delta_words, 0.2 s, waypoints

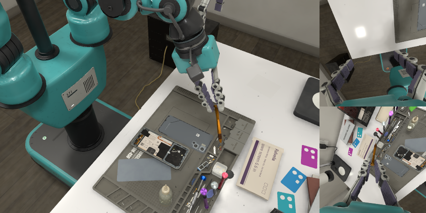R 124 487 397, 39 90 -21, -88 43 21, 13. L 156 503 756, 0 100 0, -54 0 -84, 116. Camera 704, -1 78 62, 100 1 0

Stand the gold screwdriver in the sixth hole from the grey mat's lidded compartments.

R right 15 up 30 near 58 tipaway 18 cw 21 tipright 6 close 13 L right 0
